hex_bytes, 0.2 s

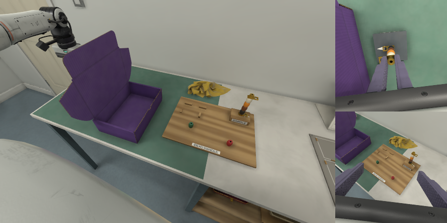R 298 127 135, -21 63 74, 98 9 19, 128. L -391 389 566, 1 100 0, -95 0 31, 17. Base. Head 27 47. Camera 555, 0 73 68, 100 0 0

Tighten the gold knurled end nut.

800800800800800800000800800800800800800FF4800800800800800
